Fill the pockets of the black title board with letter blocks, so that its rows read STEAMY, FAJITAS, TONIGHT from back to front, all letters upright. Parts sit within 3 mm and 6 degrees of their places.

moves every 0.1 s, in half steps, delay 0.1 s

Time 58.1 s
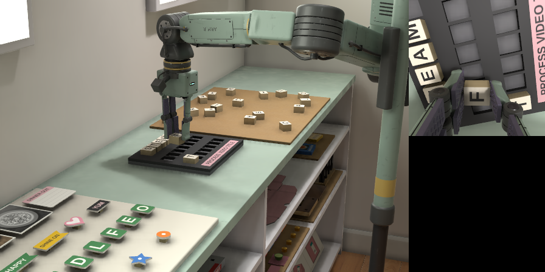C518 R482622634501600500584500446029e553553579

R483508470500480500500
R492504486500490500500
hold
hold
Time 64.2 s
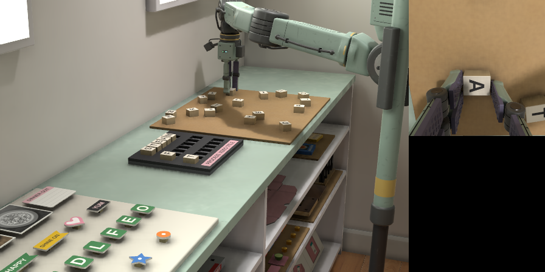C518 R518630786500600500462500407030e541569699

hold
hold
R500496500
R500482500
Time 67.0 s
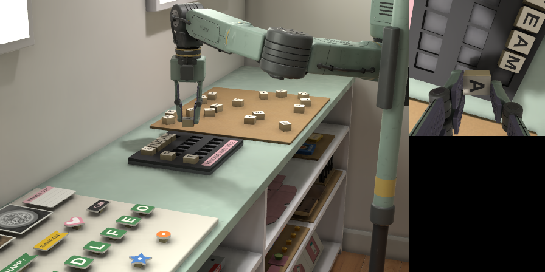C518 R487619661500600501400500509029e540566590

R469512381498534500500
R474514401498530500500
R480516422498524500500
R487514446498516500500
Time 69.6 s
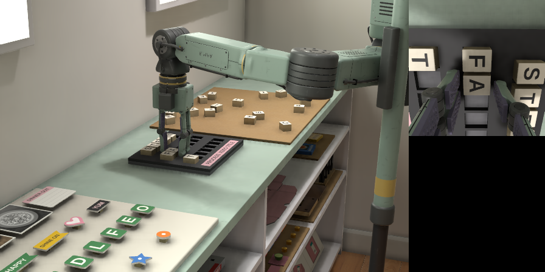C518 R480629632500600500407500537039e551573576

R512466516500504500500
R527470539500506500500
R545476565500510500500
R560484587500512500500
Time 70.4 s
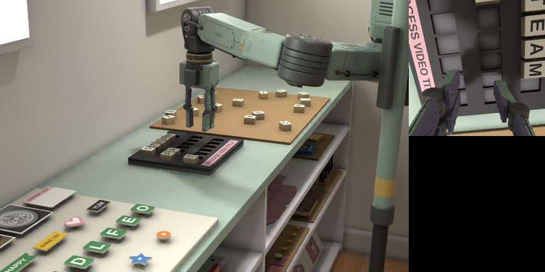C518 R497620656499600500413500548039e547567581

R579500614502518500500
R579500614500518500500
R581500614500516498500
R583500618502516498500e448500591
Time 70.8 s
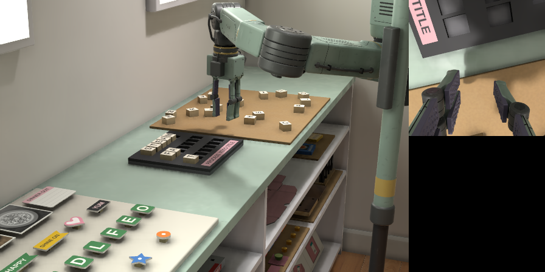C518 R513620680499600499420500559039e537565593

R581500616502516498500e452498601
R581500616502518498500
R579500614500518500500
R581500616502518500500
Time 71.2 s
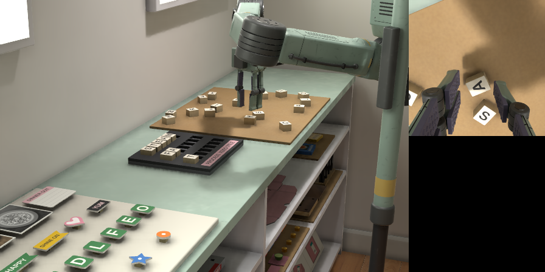C518 R530620704500600500427500569039e527563614

R579500614502516500500
R581500616502516500500
R581500616502518500500
R579502614502518498500
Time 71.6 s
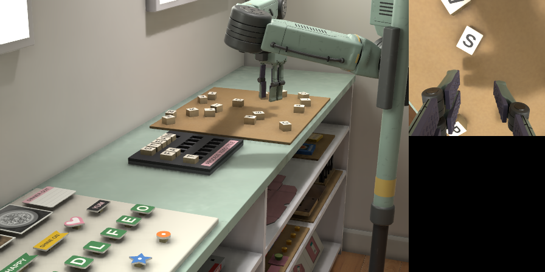C518 R547620728500600499436500577039e523561642

R581502616502518498500
R579508614500516500500
R578512610502516500500
R570514600502516500500
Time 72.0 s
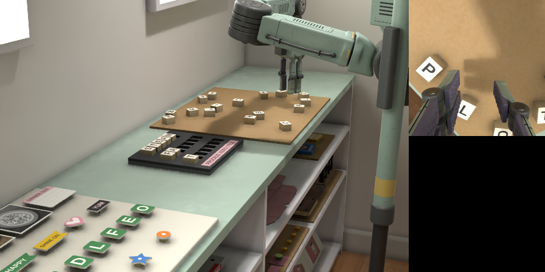C518 R564621752500600499446501584039e527561670

R556516583502512500500
R539512559502508500500
R525510539502506500500
R512506522
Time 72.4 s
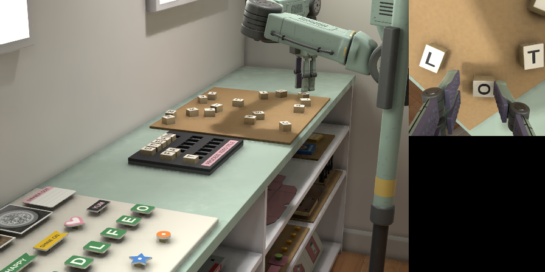C518 R577624770500600499454501589039e535563690

R504502510502502500500
hold
hold
hold
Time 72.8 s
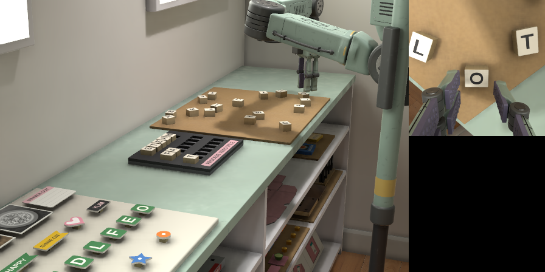C518 R578625773500600500456500590039e537563692

R500516500
R500530498
R500530498
R498518500500500500461
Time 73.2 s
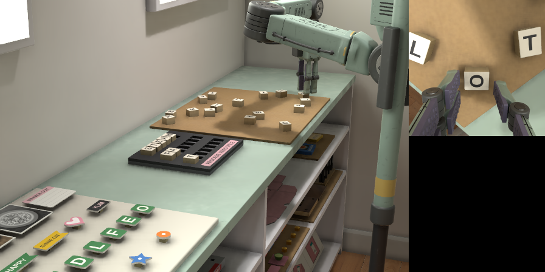C518 R578628772500600500456500590039e537565692

R500506500
hold
hold
hold
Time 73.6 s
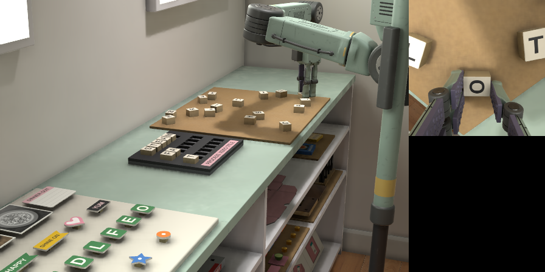C518 R578630772500600500456500590030e536566692

hold
R500496500
R500482500
R498466498
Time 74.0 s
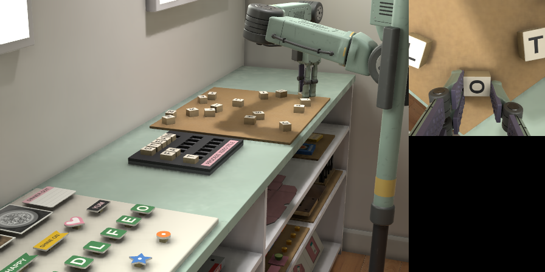C518 R578630772500600500456500590029e536566692

R492456488
R483460474500496500500
R469470447500492500500
R454480423500488500500
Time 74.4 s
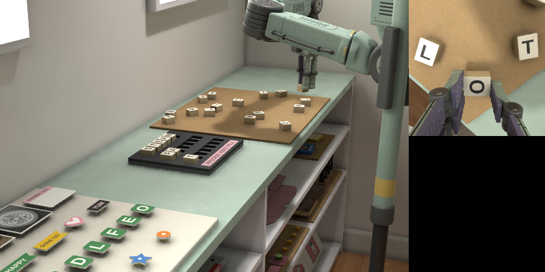C518 R577622770500600500455500589029e535562689

R440490401498486500500
R431496386498484500500
R429500380498482500500e461504369
R429500378498482500500
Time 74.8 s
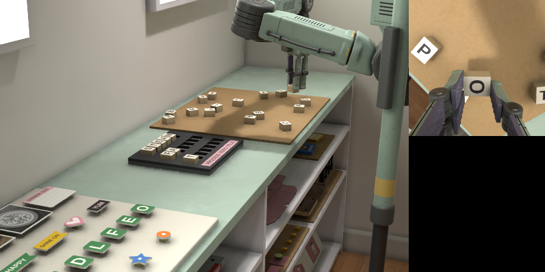C518 R565619751500600501447499585029e527559668

R429500378498482498500
R429502378498482498500
R431502382498484500500
R431500380498484500500
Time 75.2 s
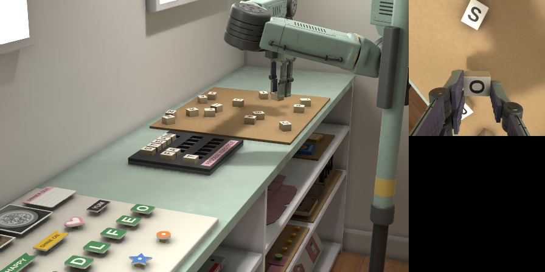C518 R551619726500600501436499577029e523561639

R429500378498482500500
R429500382498482500500
R429502382498482500500
R427502378498482500500
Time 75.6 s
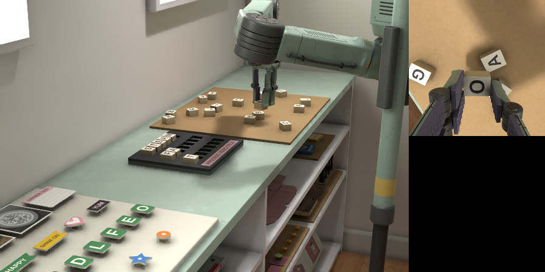C518 R537619701500600501427499569029e529563610

R429500378498482500500
R431500382498484500500
R429500380498482500500
R429500382498482500500
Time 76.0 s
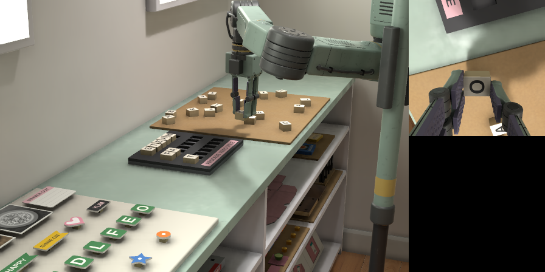C518 R522619676500600501419500559029e541566587

R429502382498482502500
R429506380498484502500
R433510386500484500500
R434514391500484500500
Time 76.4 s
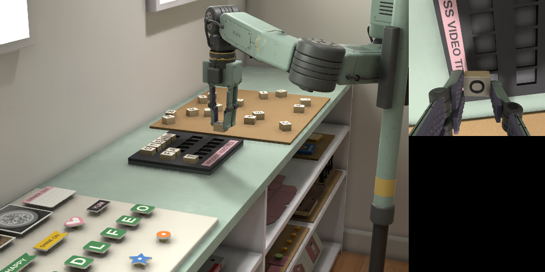C518 R507620651500600500413500548029e554569574

R444516405498486502500
R456514425498488502500
R469510451
R481508472500496500500
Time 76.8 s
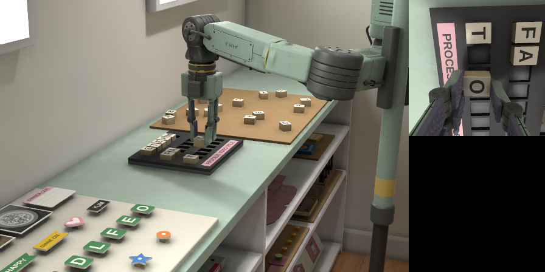C518 R496622631500600500408500539029e561572569

R490504486
hold
R500500500498500502500
hold
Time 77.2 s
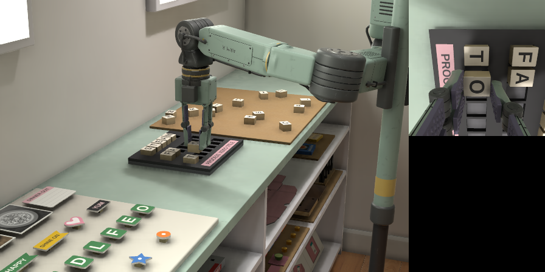C518 R493623627500600500407500538029e562572568

R500500502500500500500
R500502502
R500512500
R500524500
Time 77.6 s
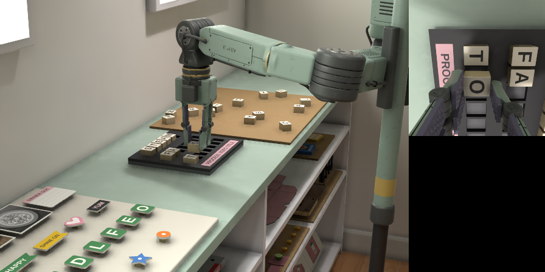C518 R493624627500600500407500537029e562572568

R500524500
R500518500
R500512500
R500510500
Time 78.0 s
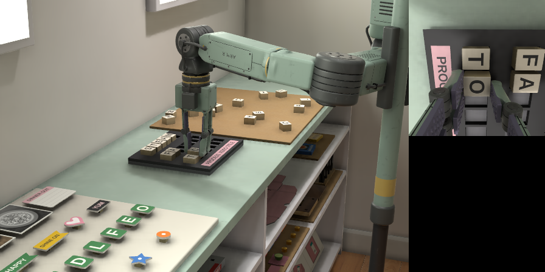C518 R493628627500600500407500537029e562574568

R500510500
hold
hold
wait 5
R500502500500500500510
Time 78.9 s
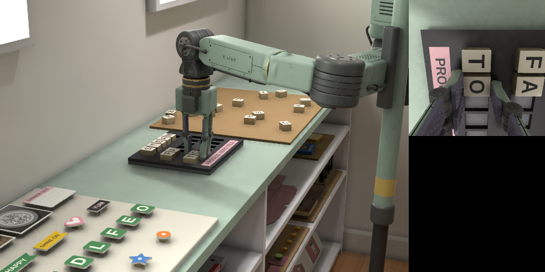C518 R494629627500600500407500537029e562575568

hold
hold
hold
hold
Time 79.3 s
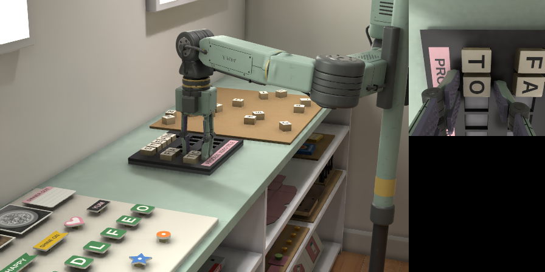C518 R494630627500600500407500537039e562575568

hold
R500492500
R500478500
R500466508e496488504
R502464520500504500500e488488510
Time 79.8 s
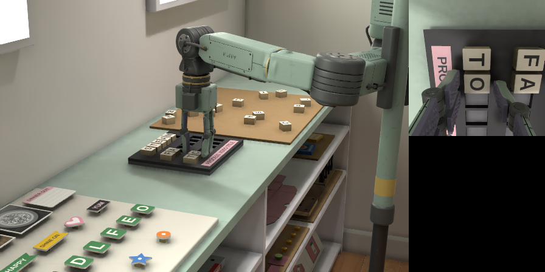C518 R494627627500600500407500537039e562574568

R503470544500510500500
R502476574500514502500
R504486602500520502500
R505494622500524502500
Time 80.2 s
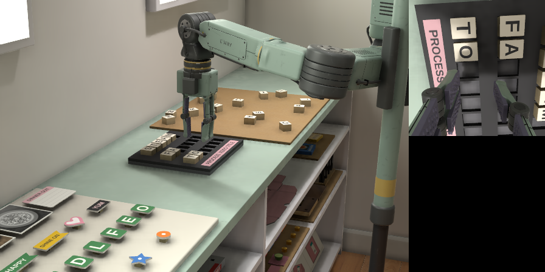C518 R494621638499600500410499544039e557571571

R505500628502524502500
R507500632502526502500
R507500634502526502500
R505500632500526502500
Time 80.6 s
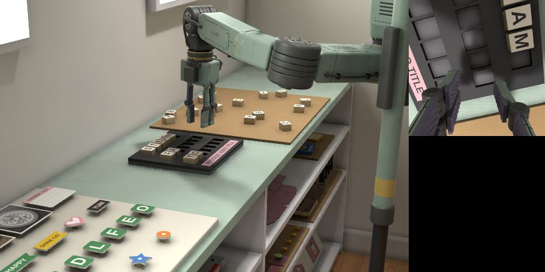C518 R495620665498600501420498560039e543570585

R505500630500526502500
R505500632502526502500
R507500634502526504500
R507500634502526504500
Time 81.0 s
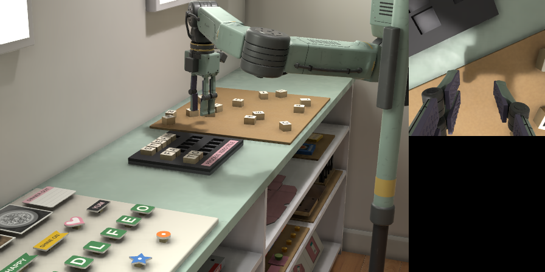C518 R496620693497600501433497574039e530568605

R505500632502526504500
R503500630502526504500
R505502632500526504500
R507504632500526504500
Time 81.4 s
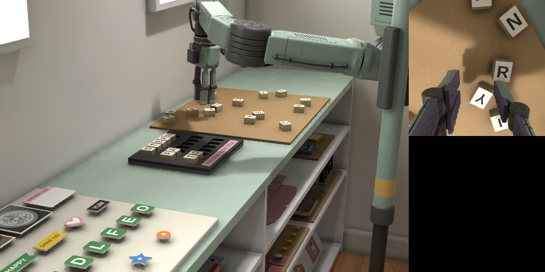C518 R497621721495600502448496585039e523568629

R505508632500526504500
R503510626502524504500
R503514614502522502500
R504516594502520502500
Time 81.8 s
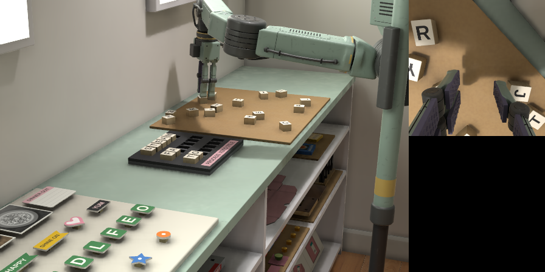C518 R498622748494600502464496593039e522568656

R500514570502514504500
R499510546502508504500
R498506522500504502500
R498502508
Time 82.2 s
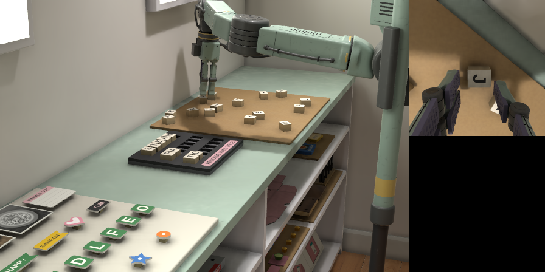C518 R499625761493600503473496596039e526570672

hold
R500500500
hold
R500508500
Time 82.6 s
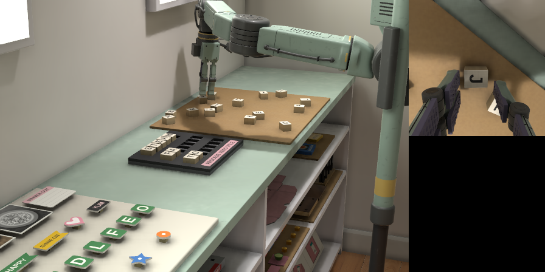C518 R499625762493600502473496596039e526570673

R500524500
R500530500
R500524500
R500510500502500500461
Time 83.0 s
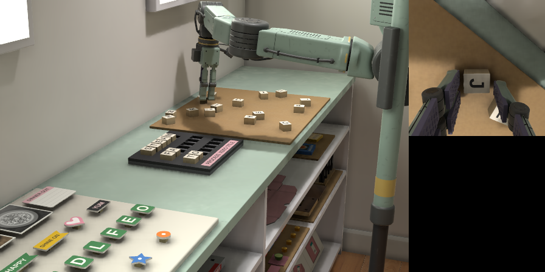C518 R499629762493600502473496596039e526572673

hold
R498502500500500500500
R500500500
hold
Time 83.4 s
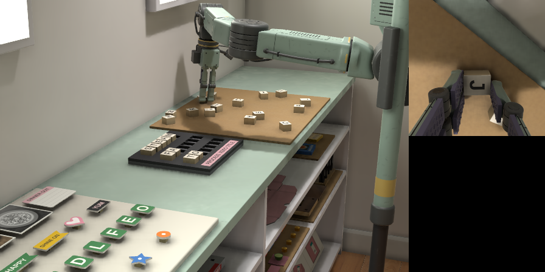C518 R499630762493600503473495596030e526573672

hold
R500490500
R500474500
R500460492500498500500
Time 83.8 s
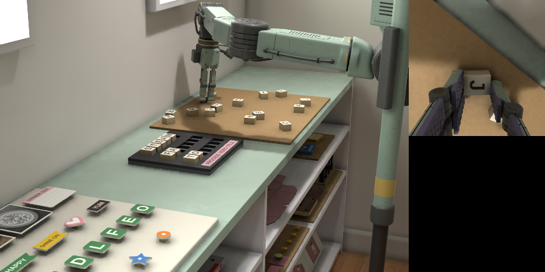C518 R499629761493600503473495596029e526572672

R498456480500496500500
R497462454500490500500
R496474422500484500500e480494424
R494484394500478498500e478496395
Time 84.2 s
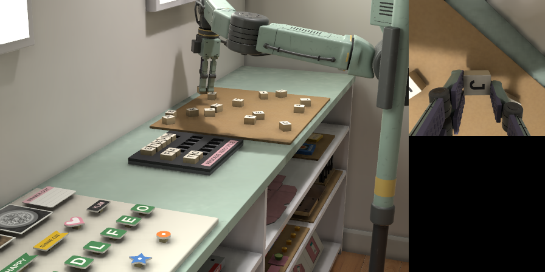C518 R499621755493600503468495595029e525568668

R493494372500474498500e483496378
R491500364498472498500
R485500364498472498500
R483500366498470496500
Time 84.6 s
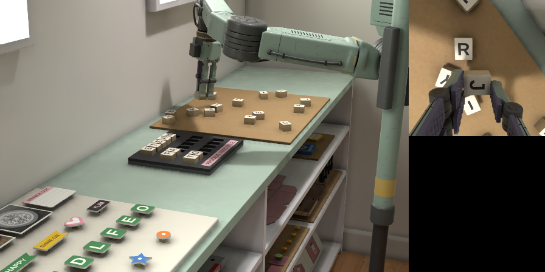C518 R497619729492600502452494587029e522567643

R481500362498470496500
R483500366498472498500
R481500362498470498500
R481500366498470498500
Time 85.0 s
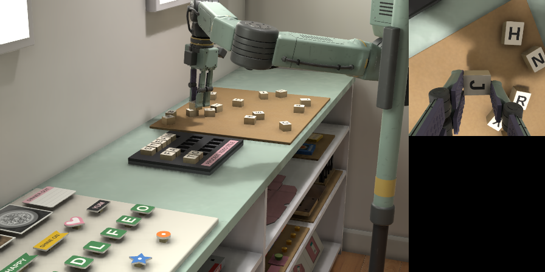C518 R494619701493600500434495575029e525567618

R481502366498470498500
R481504362498470500500
R481504364498470500500
R479506368498472500500
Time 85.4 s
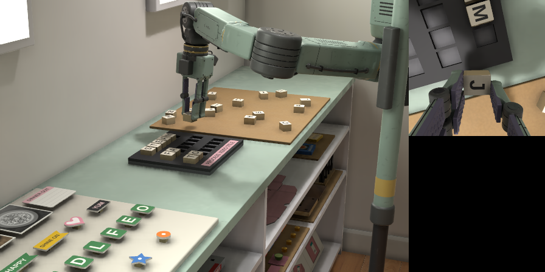C518 R490620672493600498420496560029e535567597

R475510373498472500500e552514431
R475516385500474500500
R478516409500480500500
R484514430498484500500
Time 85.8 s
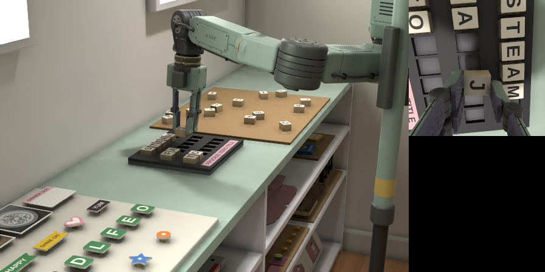C518 R485622648494600497410496543029e546570582

R489510456498490502500
R493506476
hold
hold
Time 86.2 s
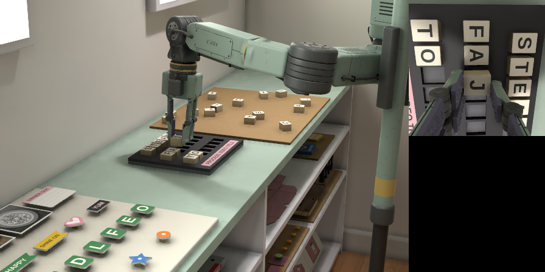C518 R483624639494600496408495538029e550571577

hold
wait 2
R502514502500498500500
R502526502
R502526502
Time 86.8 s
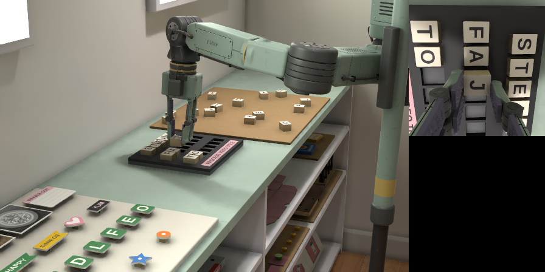C518 R483625639494600496407495537029e550571577

R500516500
R500512500
R500510500
R500506500
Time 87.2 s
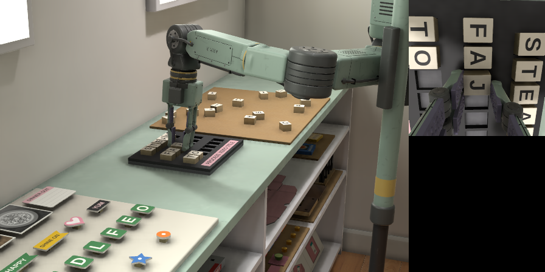C518 R483629639494600496407496537029e550573577

R500502500
hold
hold
R500502500500500498510
hold
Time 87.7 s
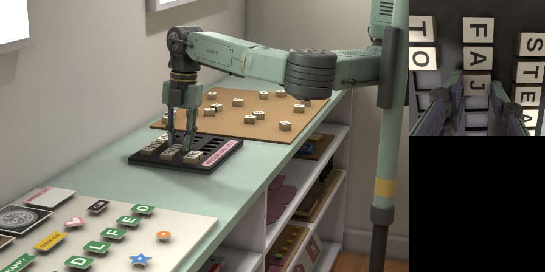C518 R483630639494600496407495537029e550573577

R500502500500500500500
hold
R500494500500500500496
R500480500
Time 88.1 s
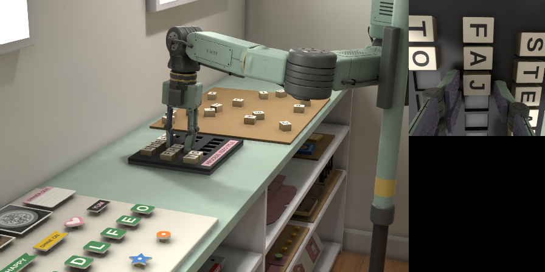C518 R483630639494600496407496537039e550573577

R502466508500498500500
R506464520500492500500
R513470546502482500500
R520476576502472500500
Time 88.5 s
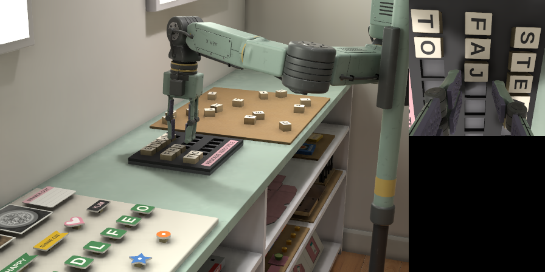C518 R484623642494600496406496533035e549571578

R528486605502462500500
R533494623504454500500
R537500633504448498500
R537500633504448498500
